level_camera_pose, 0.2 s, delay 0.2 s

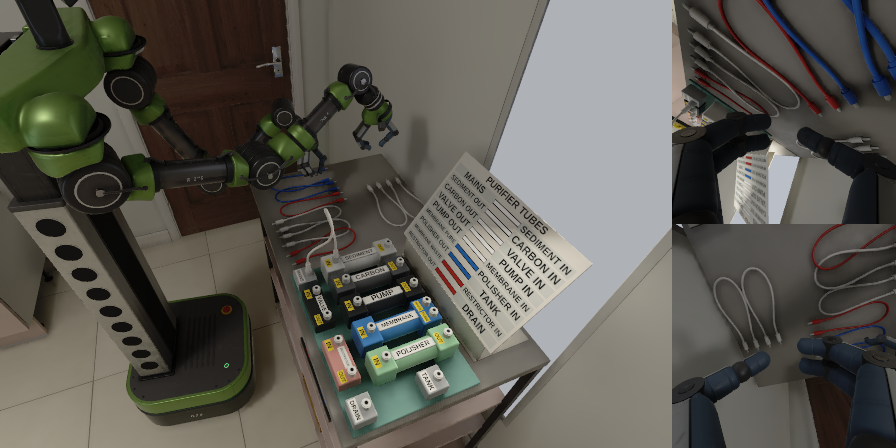R 124 658 1021, 1 100 0, -98 1 -20, 27, tips 0 -22 130, 12 21 130, -12 22 130. L -58 797 1060, 30 80 -52, 53 32 79, 25, tips 0 22 130, 12 -21 131, -12 -21 131. Base. Camera 1757, 1 70 72, 100 -1 0
R531665505501600500402501480027t500500500i500500500m500500500 L486699515530580448553532579025t500500500i500500500m500500500 B500500500

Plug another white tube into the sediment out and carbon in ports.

R531665505501600500402501480026t500499500 B531471594
